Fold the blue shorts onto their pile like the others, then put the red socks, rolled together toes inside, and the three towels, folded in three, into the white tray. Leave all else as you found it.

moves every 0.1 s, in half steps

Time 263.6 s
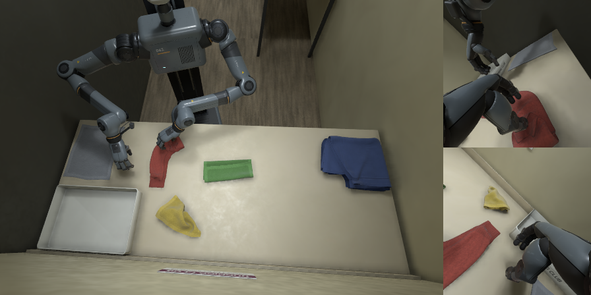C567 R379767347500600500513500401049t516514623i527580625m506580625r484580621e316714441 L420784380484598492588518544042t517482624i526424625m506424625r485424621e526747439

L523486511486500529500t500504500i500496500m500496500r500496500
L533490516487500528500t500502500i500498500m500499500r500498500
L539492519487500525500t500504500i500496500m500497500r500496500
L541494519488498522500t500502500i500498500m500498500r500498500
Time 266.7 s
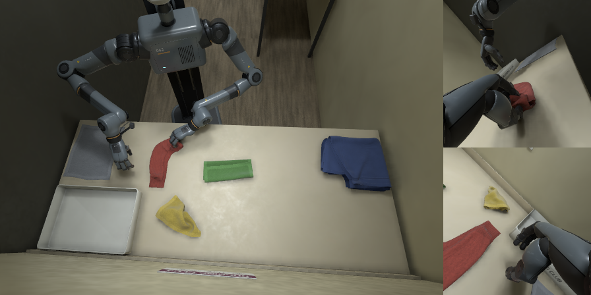C567 R379767347500600500513500401049t516514623i527580625m506580625r484580621e316714441 L431794385464591480579541545006t518457618i525436622m506432623r485430621e537755461

L501502501497500506500i499514496m500508498r501506500
L501502501497500506500t502483493i499515496m500508499
L500502500497498506500t502482492i499516495m500508498r500504500
L501502499497500506500t502481491i499517494m500509497r500504500
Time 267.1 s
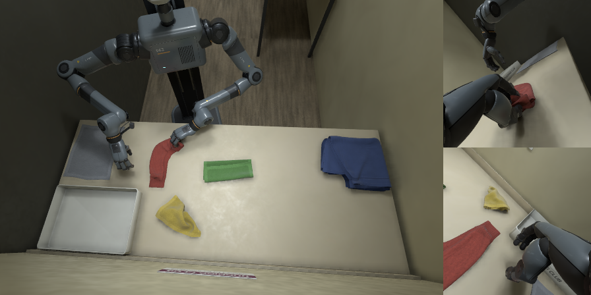C567 R379767347500600500513500401049t516514623i527580625m506580625r484580621e316714441 L431794385461589478577545545004t518456619i525436624m506435623r486436621e537755463

L500502500497500506500t502482492m500509497r500504500
L501502501497500506500t502483492i499517494r500504500
L501502501497500506500t502481491i498518494m500509497
L501502501497500506500t503480490i498520493m500510497
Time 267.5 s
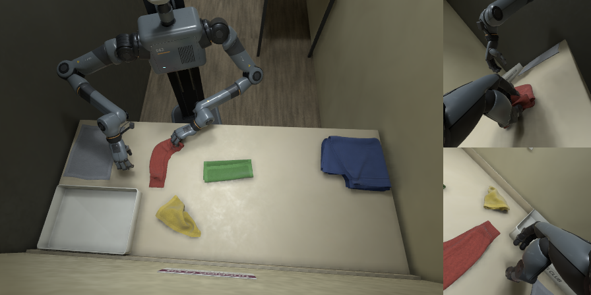C567 R379767347500600500513500401049t516514623i527580625m506580625r484580621e316714441 L431794385457587476575549543003t518456619i525436624m506436624r486439621e538755464

L500502500498500504500t503479490
L500502500498500504500t503478489i498521492m500511496r500502499
L500502500497500506500
Lr500503500
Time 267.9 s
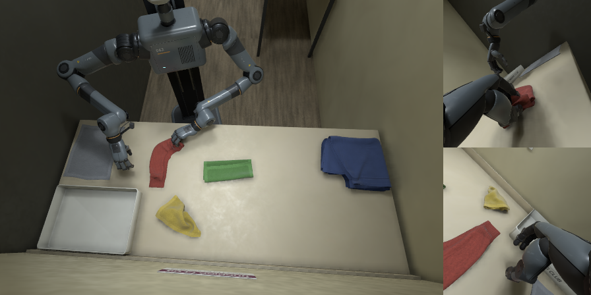C567 R379767347500600500513500401049t516514623i527580625m506580625r484580621e316714441 L431794385454585474573553542003t519456619i525436625m506437624r486440621e538755465

L500502500m500511496
Lr500502500
L500502500i498522492
Lt503477488
Lm500511495
Lt503476488i498522491m500512495r500502499
Li498523491
hold
Lt503476487r500502500
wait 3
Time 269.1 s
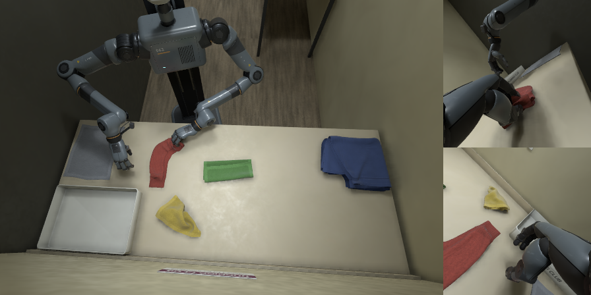C567 R379767347500600500513500401049t516514623i527580625m506580625r484580621e316714441 L431794385453584474573554542003t519456620i525436625m506437625r487442622e538755465

R496500504499498499500 L499496499503500494500
R491502508496496498500 L497490497508500488500
R486504515490496498500 L493482495511500482500
R484506518486494496500 L490476495511498477500
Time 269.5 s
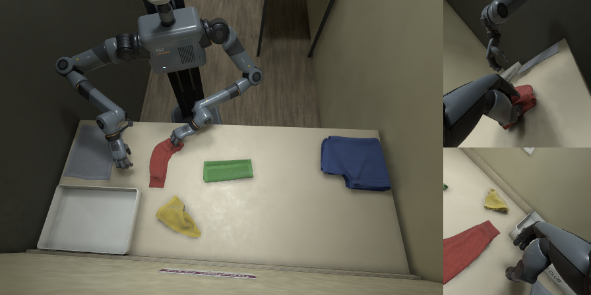C567 R377767349501600495516495401049t516514623i527580625m506580625r484580621e315712445 L431792384462590479578543545003t519456620i525436625m506438625r487443621e537755463

R484506518486494496500 L489474494514498474500m500512495
R485506519488494495500e491500543 L489474494514498474500
R486506515489494497500e492500539 L490478492515496475500
R488506514490496498500e494504535 L489482491515494475500t503475486
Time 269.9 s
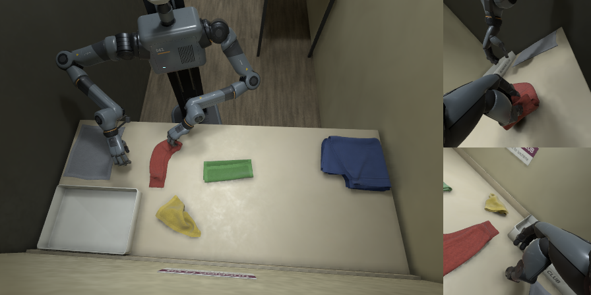C567 R374768353504599486520486403050t516514623i527580625m506580625r484580621e313712455 L429788384479597487583525550002t519456620i525436625m506438624r487443621e533753453

R488504514490496498500e497512535 L486482491515494475500r500501500
R487504512492496497500 L485484489517494477500
R488504511492496497500 L485486489517492477500
R489504512490496498500 L485488489517492477500t503474486r500501499
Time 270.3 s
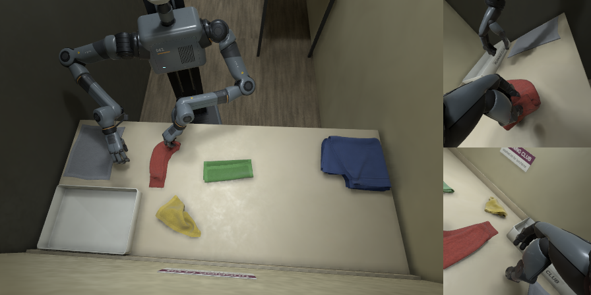C567 R371769355506598479523478405050t516514623i527580625m506580625r484580621e313715462 L427784382499600501582500557002t518457621i525437625m506439624r487444622e525749441

R489504512492496500500 L484488488515494475500i498523491
R490504509493496498500 L482492486515494475500
R490504509493496498500 L481494485515492478500i498523491r500501500
R490504509493498498500 L481496482517490480500m500511495
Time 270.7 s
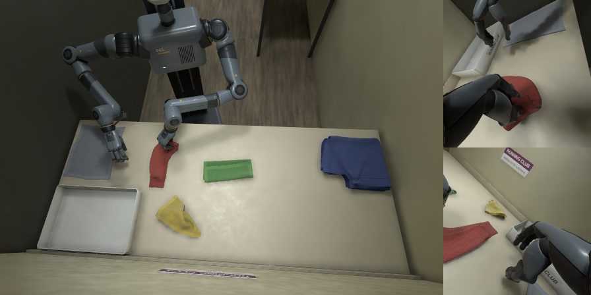C567 R369770357508596474525472407050t516514623i527580625m506580625r484580621e313718469 L423783379516598513577479560003t518457621i525438625m506439624r487444621e514744431

R490502509493498498500 L480498481518488481500t504472485
R492504510493498498500 L478498479518488481500m500511495r500501500
R492504510493498498500 L478498479517490480500
R493502507493496498500 L477500478517490480500i498523491
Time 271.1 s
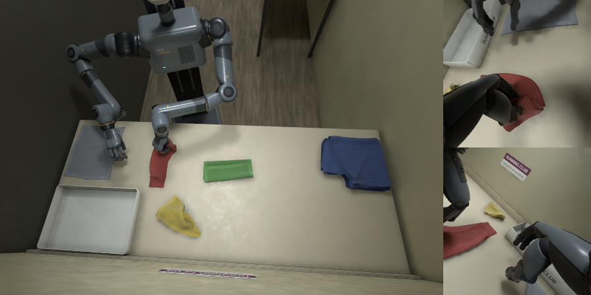C567 R368771359510594469527467409050t516514623i527580625m506580625r484580621e314721474 L419782375529591528567459562003t518458621i525438625m506440624r487445621e501738423

R493502507 L477504478518488481500
R494504505496498498500 L477508478518486481500m500511496r500501500
R497502506496498498500 L480516478516486482500e426454481
R495502507496498498500 L483522478516488485500t504470484e426450486
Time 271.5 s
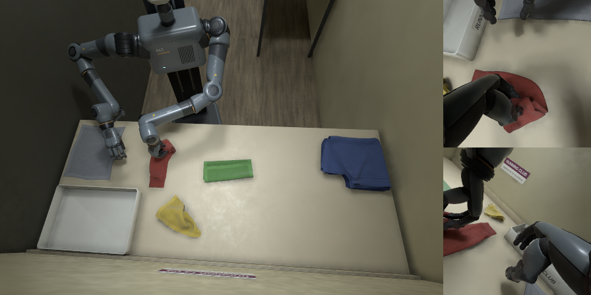C567 R366772361511593466528464411050t516514623i527580625m506580625r484580621e315722478 L414785371538581544554442561002t517459622i525439625m506440624r487445621e484729419

L487520479513490488500m500511495r500501500e429460496
R499500501 L491514487509492492500e442472501
L496508493i498523490
R500500500 L500502497500498500500
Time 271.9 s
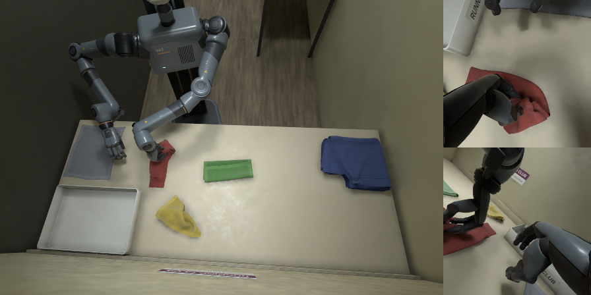C567 R366772361511593465528463411050t516514623i527580625m506580625r484580621e315722479 L412787369540576551548436560002t517459622i525439625m506440625r487446621e472723419

hold
hold
L500502497494500503500t504472486i498521492
L499506496490500507500t503476489i498519493m500509496e532502493
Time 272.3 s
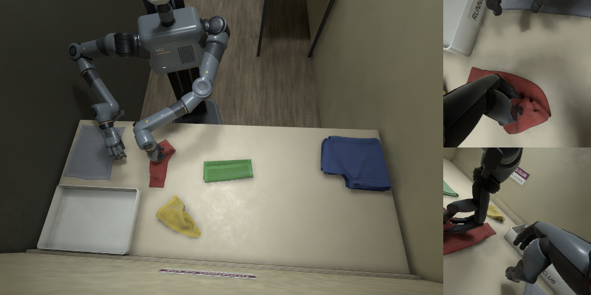C567 R366772361511593465528463411050t516514623i527580625m506580625r484580621e315722479 L412787369539578549548437561002t517459622i525439625m506440624r487446621e473723419

L496508496484500512500t502483493i499514495m500507497r500499500e547500490
L496508496479500516500t501497499i499507498m500503499r500496500e556502487
L496508496478500517500t500512501i500496499m500494500r499492499e558508493
L496506496478500517500t500508501i500500499m500499500r500495500e557514500
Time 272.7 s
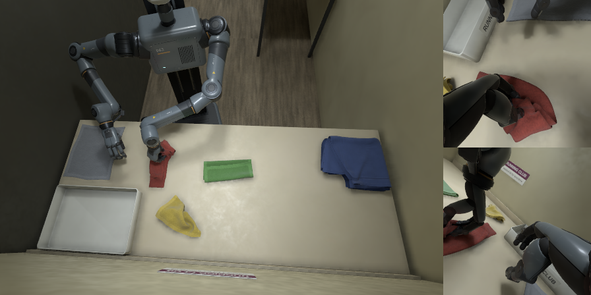C567 R366772361511593465528463411050t516514623i527580625m506580625r484580621e315722479 L411790367529589536555454570010t517465623i525439625m506438625r486440621e484724416

L493504495478500517500t500512501i501494500m500494500r499492500
L495500494478500517500t500505501i500497500m500498500r500496500
L496498496478500517500t500508500i501493500m500493500r499492500
L496498496478500517500t500501500i500498500m500498500r500497500
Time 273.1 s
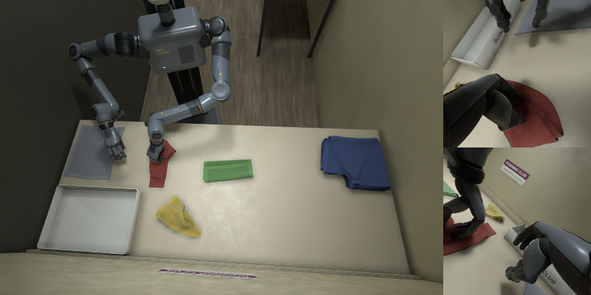C567 R366772361512593465528463411050t516514623i527580625m506580625r484580621e315722479 L409790365517597520560474576025t517474624i525433625m506433625r486433621e495728417

L496500496478500517500t500506500i501494500m500494500r499493500
L496500496478500517500t500502500i500498500m500498500r500498500
L496500496484500515500t500506500i501494500m500494500r499494500
L497500497488500511500m500496500
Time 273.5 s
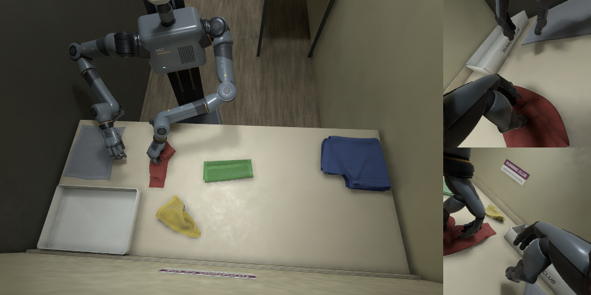C567 R366772361511593465528463411050t516514623i527580625m506580625r484580621e315722479 L408790364505600506562492578034t517478624i526428625m506428625r485428621e502732420

Lr500497500
hold
hold
hold
L500490500496500504500t500501500i500499500m500499500r500499500
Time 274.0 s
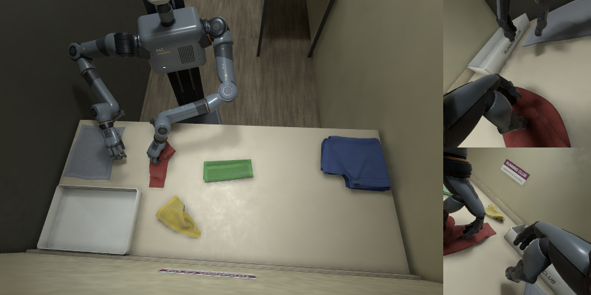C567 R366772361511593465528463411050t516514623i527580625m506580625r484580621e315722479 L408790363504600504562495579038t517480624i526426625m506426625r485426621e503733420

L500480500491500508500t500502500i500498500m500498500r500498500
L501472501485500511500t500504500i500496500m500496500r500496500
L503470503481500515500t500502500i500498500m500498500r500498500
L504472504479502519500t500504500i500496500m500496500r500496500e537514518
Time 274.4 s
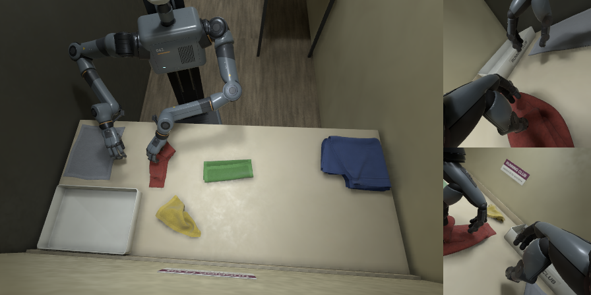C567 R366772361512593465528463411050t516514623i527580625m506580625r484580621e315722479 L408783363494599492561510578044t517483624i526423625m506423625r485423621e508735423

L505480509479504519500t500502500i500498500m500498500r500498500
L512486516479506519500t500504500i500497500m500497500r500497500
L517488525481506517500t500502500
L521490529482506516500t500503500i500498500m500498500r500497500
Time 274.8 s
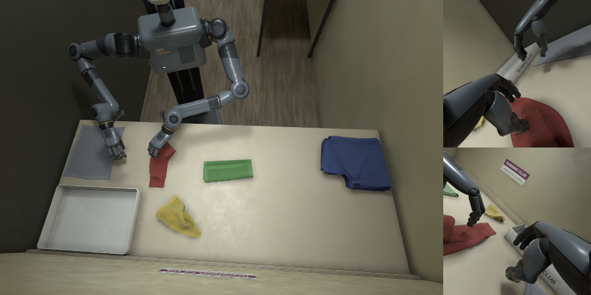C567 R366772361512593465528463411050t516514623i527580625m506580625r484580621e315722479 L410780367480595477562531572051t517487624i527420625m506419625r484420621e517741429

L522494534484506515500i500498500m500498500
L525498537484506512500t500502500i500498500m500498500r500498500
L525498534485504511500t500502500i500498500
L520500525490504509500r500499500
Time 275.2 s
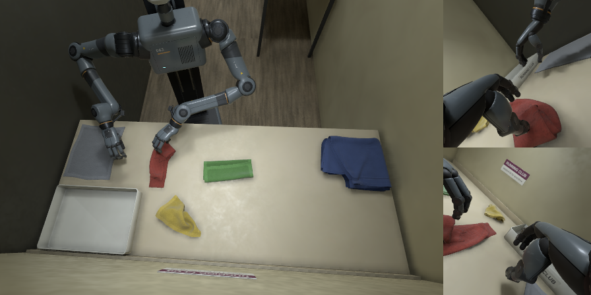C567 R366772361512593465528463411050t516514623i527580625m506580625r484580621e315722479 L415779373470590467561544566055t517489624i527418625m506418625r484417621e526748441

L513502518493502507500
L507502510
hold
L500500500
hold
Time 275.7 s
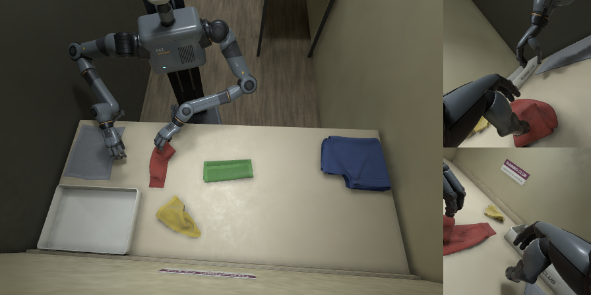C567 R366772361511593465528463411050t516514623i527580625m506580625r484580621e315722479 L416779375468588466560547564056t517490624i527417625m506417625r484417621e528750445

L499500499t500499500i500501500r500501500
L496500493506500497500
L492500488510496493500t500497500i500503500m500502500r500503500
L488502481515494489500t500495500r500502500
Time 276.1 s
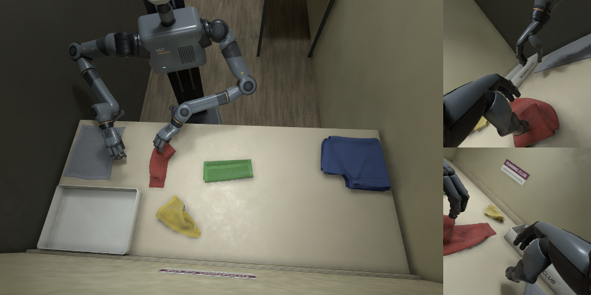C567 R366772361511593465528463411050t516514623i527580625m506580625r484580621e315722479 L415779374472591470561541568053t517488624i527419625m506418625r484419621e527748442

L484506477519492485500t500498500m500502500r500502500
L484508477519492483500t500496500i500503500m500502500r500502500e468460443
L485510481519492483500t501488498i499508499m500504499r500504500
L488514481521492484500t500499500i500501500m500501500
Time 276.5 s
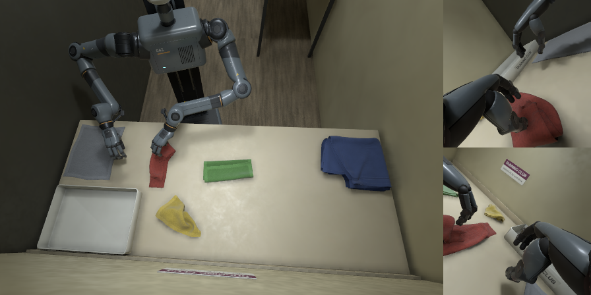C567 R366772361511593465528463411050t516514623i527580625m506580625r484580621e315722479 L412782369485597483560523576040t517479623i526425624m506422624r485422621e520741431

L488516484521492484500t501491499i500505500m500504500r500504500
L491518487522492483500t500502501i500501501m500502501r500502500
L493522490521494484500t500498500i500502500m500501500r500503500
L495526491519496485500t500491498i500506499m500504499
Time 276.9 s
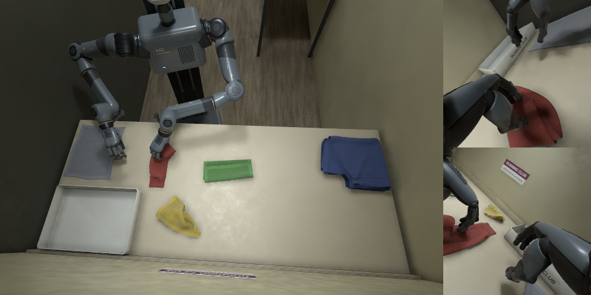C567 R366772361511593465528463411050t516514623i527580625m506580625r484580621e315722479 L411787367498600498558503581037t517478623i526426625m506424625r485425621e511736424

L496530493518498487500t500501500i500501500m500503500
L497526494513500491500t499500500i500501500m500501500r501506500
L499518499509500495500t499506501i500498500m500501500r500501500
L500510500504500496500r500499500
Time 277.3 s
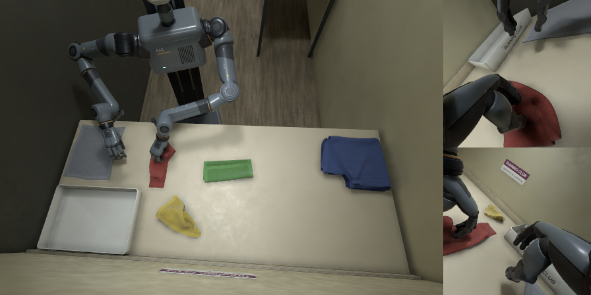C567 R366772361511593465528463411050t516514623i527580625m506580625r484580621e315722479 L410792367504600508557492581034t517478623i526428624m506426624r485429621e505734422

Li500499500
L500500500t500503500
hold
Lt500499500i500502500m500502500r500503500
L500502500t501494500m500501500r500505500
Lt502480496i499510498m500505499
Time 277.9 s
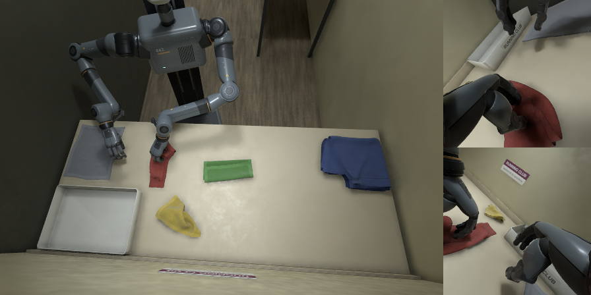C567 R366772361511593465528463411050t516514623i527580625m506580625r484580621e315722479 L410792366505600508557491581033t517478623i526429624m506428624r485429621e505734421

L500502500t503468489i499517495m500509497r500504500
Lt504468487i498519494m500511497r500504500
Lt503479491i499513496m500510498r500505500
L500502500499500499500i499512497r500505500
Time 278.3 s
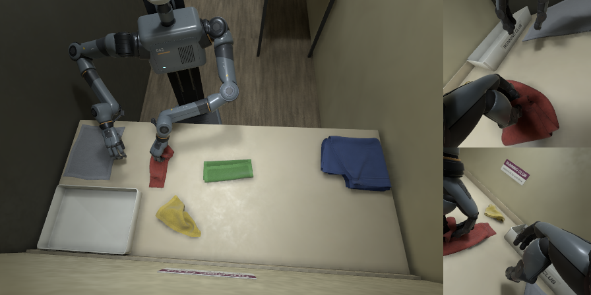C567 R366772361511593465528463411050t516514623i527580625m506580625r484580621e315722479 L410792366505600508557491581000t518455618i525439622m506437622r486435621e505734421

Lt502484493i499514496m500507499r500505500
L500500500t502482492i499516495m500508498r500505500
Lt503481491i499517494m500508498r500504500
L500500500501500499500t503480490i499518493m500509497r500504500
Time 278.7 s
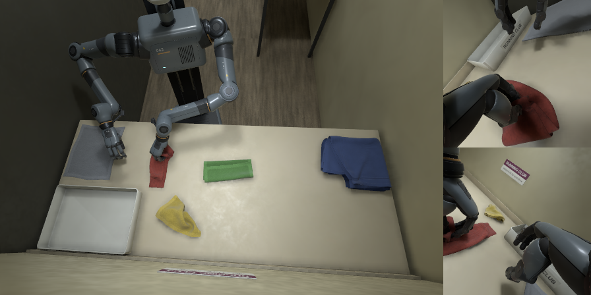C567 R366772361511593465528463411050t516514623i527580625m506580625r484580621e315722479 L410792366505600507557491581000t518455619i525439624m506440623r486441621e504734421

hold
Lt503479490i498519493m500509497r500502500
Lt503478489r500502500
L501502501i498520492m500509496
Lt503477488i498521492m500510496r500502500
L500502500503500500500i498521491
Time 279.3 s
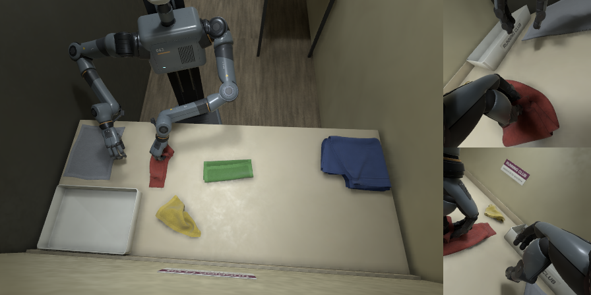C567 R366772361511593465528463411050t516514623i527580625m506580625r484580621e315722479 L410792367506600507557490581000t518455620i525440625m506441624r487445621e504734421

L500500500t503476487
L500500500500500500500i498522491m500510496r500501500
hold
Lt503475487
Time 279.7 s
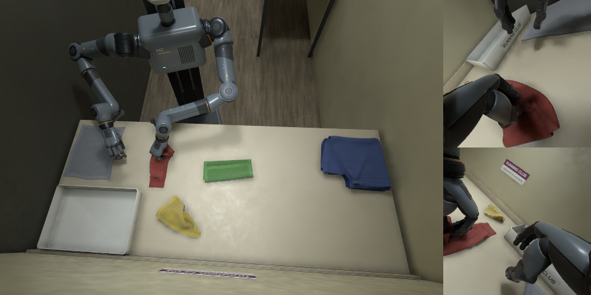C567 R366772361511593465528463411050t516514623i527580625m506580625r484580621e315722479 L410792367506599508557490581000t518456620i525440625m506442624r487446621e504734421

Lm500510496r500501500
hold
L501500501t503474486i498523490m500511495r500501500
L501494501
L501486501501500499500
L503478503503500497500r500501500
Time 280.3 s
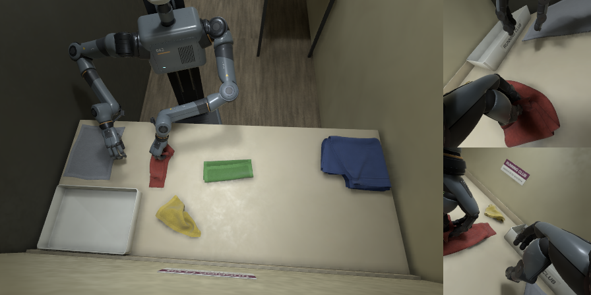C567 R366772361511593465528463411050t516514623i527580625m506580625r484580621e315722479 L411790367507599509557489581000t518456620i525440625m506442624r487447621e504734421

L504472504504500496500
L505468506506500497500e503478489
L507468507507500496500
L507470510507500496500
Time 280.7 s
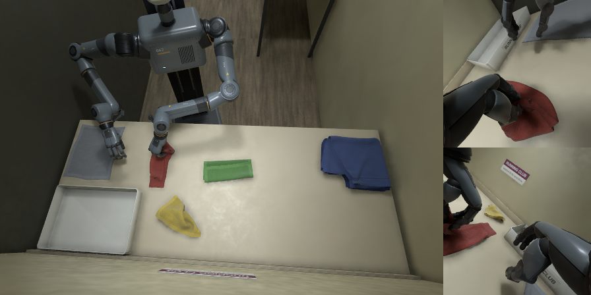C567 R366772361511593465528463411050t516514623i527580625m506580625r484580621e315722479 L412784369509599513557484581000t518456620i525440625m506443624r487448621e505730419

L508470512506500495500
L511472515507500493500
L511474515509500495500
L509480510507500496500
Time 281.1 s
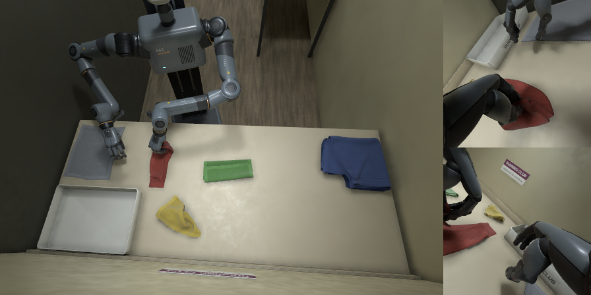C567 R366772361511593465528463411050t516514623i527580625m506580625r484580621e315722479 L414778372513597519556477580000t518456620i525440625m506443624r487448621e506726418

L508486509
L504494504501500499500
L501498501501500499500
hold
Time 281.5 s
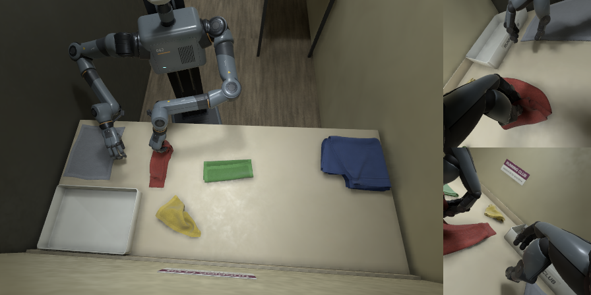C567 R366772361511593465528463411050t516514623i527580625m506580625r484580621e315722479 L415776373514597520556476579000t518456620i525440625m506443624r487448621e507726418

hold
hold
L501500501504500496500
L503502503510502493500
L503502503515502489500
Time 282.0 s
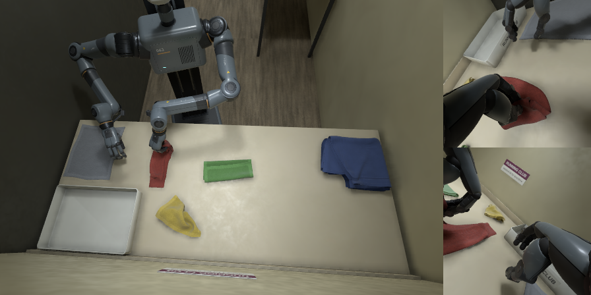C567 R366772361511593465528463411050t516514623i527580625m506580625r484580621e315722479 L415777373517596523556471578000t518456620i525440625m506443624r487448621e505725417

L503502506518502487500
L503504506521502484500
L501506504522502486500
L501506501522502486500t504473486
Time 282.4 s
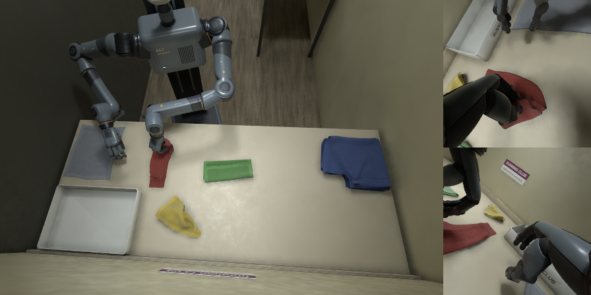C567 R366772361511593465528463411050t516514623i527580625m506580625r484580621e315722479 L416777374526590535553456572000t518456621i525440625m506443624r487448621e498722415

L500506500521504484500
L499510499519504485500
L497516497519502485500t504473485m500511495
L499520496521502484500i498524490e436480501
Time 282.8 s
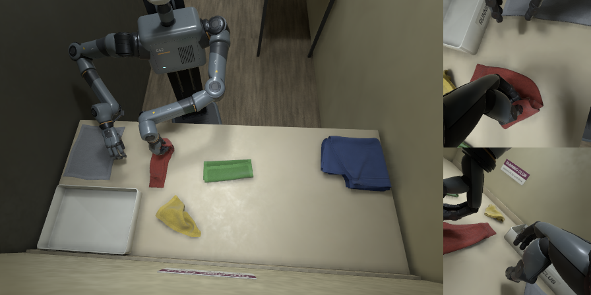C567 R366772361511593465528463411050t516514623i527580625m506580625r484580621e315722479 L416780375538578549548438562000t518456621i525440625m506443624r487448621e486720415

L499522496519502485500r500501500e432474502
L496522493e452480503
L492520488499500499500t504472485m500511495e471490504
L491516484494500503500e479494503
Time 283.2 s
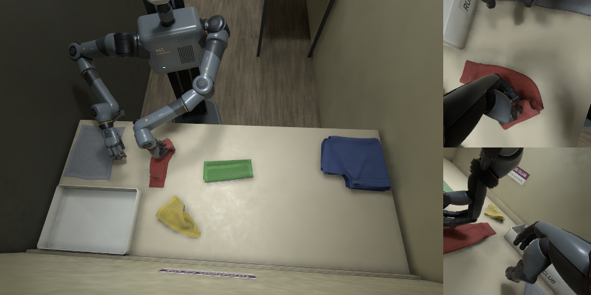C567 R366772361511593465528463411050t516514623i527580625m506580625r484580621e315722479 L415784373543571555544430556000t518456621i525440625m506443625r487449621e475716416

L488512481494500505500e481494503
L485510481493500507500i498524489m500512494r500501500e483498502
L485510481490500507500t504471484e489496499
L485510481490498507500e490494501
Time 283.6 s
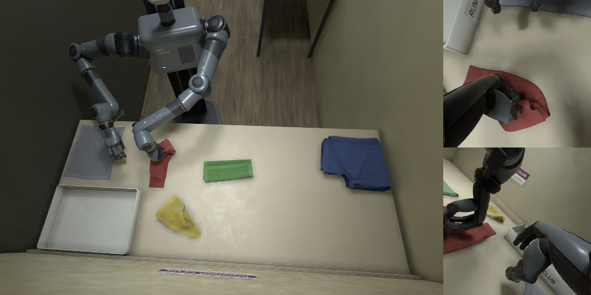C567 R366772361511593465528463411050t516514623i527580625m506580625r484580621e315722479 L412787369540576551547435559000t518456621i525440625m506443625r487449621e472715416

L488510481490498507500e496492501
L491508484493498507500e499494501
L492504488494498505500e500496500
L495502494e501496501
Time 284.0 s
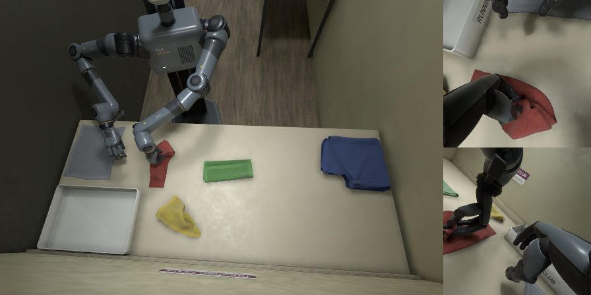C567 R366772361511593465528463411050t516514623i527580625m506580625r484580621e315722479 L410789366536580547549440564000t518456621i525440625m506443625r487450621e470714417

hold
hold
hold
hold
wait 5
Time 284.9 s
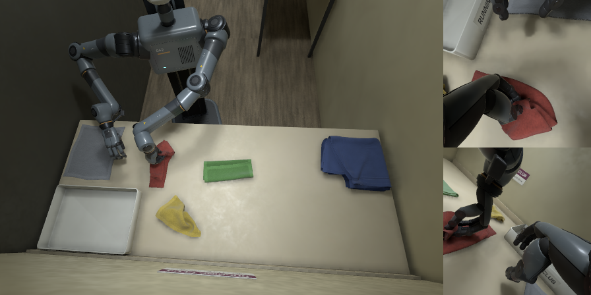C567 R366772361511593465528463411050t516514623i527580625m506580625r484580621e315722479 L409789365536581547549441564000t518456621i525440625m506443625r487450621e470713416

L499502499496500504500t503474486i498523490m500511495
L496504496488500508500t501486494i499515494m500506497r500497500
L495506491482500513500t499505501i500503498m500498499r499489500
L495508491478500517500t499509502i500501499m500498499r499492500
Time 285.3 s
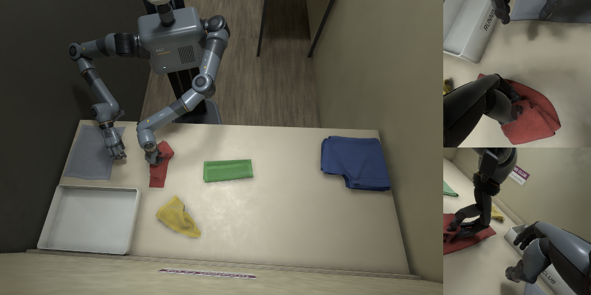C567 R366772361512593465528463411050t516514623i527580625m506580625r484580621e315722479 L408790364529587538553452570001t517458622i525441625m506442625r487443621e476713415

L495506494474500518500t499516502i500495499m500493499r499490500
L494502497474500518500t499511502i500497500m500496500r500497500
L497500497475500520500t500510501i501493501m500493501r499493500
L497500497475500520500t500503500i500497500m500498500r500497500
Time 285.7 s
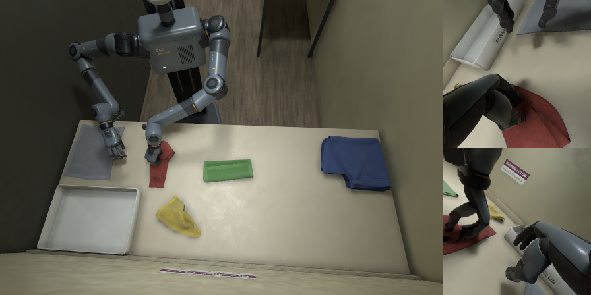C567 R366772361512593465528463411050t516514623i527580625m506580625r484580621e315722479 L407791362518596522558471576018t516471624i525437625m506436624r486437621e489713413

L499500499476500519500t500506500i501493500m500493500r499492500
L499500499476500519500t500501500i500499500m500499500r500498500
L500500500481500515500t500505500i501494500m500494500r499494500
L501498501487500512500
